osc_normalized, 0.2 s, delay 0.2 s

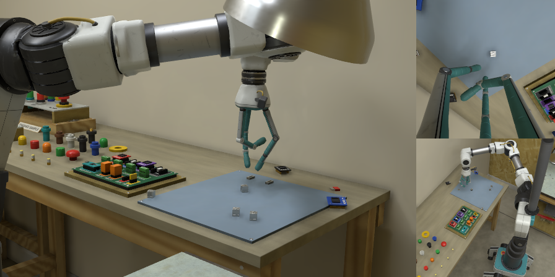R 544 -366 56, -1 1 -100, -14 99 1, 44, tips 0 -20 200, -39 -22 135, -18 10 200. Base. Camera -681 -868 418, 87 44 -22, 45 -89 2

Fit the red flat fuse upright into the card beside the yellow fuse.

[0.172, -0.315, -0.034, 0.009, -0.003, -0.253, 0.51, 0.000, 0.000, 0.000, 0.000, 0.000, -0.012, 0.000, 0.000, 0.000, 0.000, 0.000, 0.000]
